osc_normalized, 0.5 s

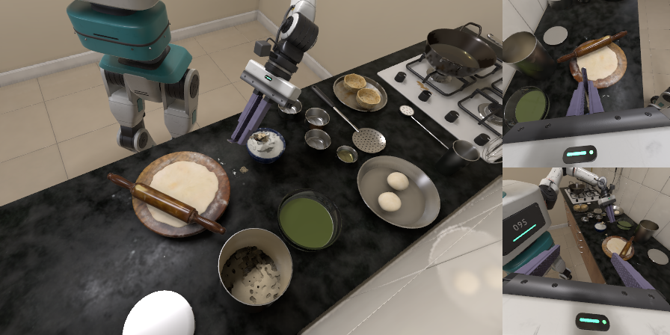R 408 -26 379, -34 77 -54, 93 34 -10, 128. L 400 490 167, 57 -32 -76, -49 -87 0, 10. Camera 808 576 671, -55 -7 -83, -23 97 7

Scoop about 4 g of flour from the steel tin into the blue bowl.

[0.000, 0.000, 0.000, 0.000, 0.000, 0.000, -1.00, -0.203, 0.113, 0.116, -0.265, -0.473, -0.005, 1.00]
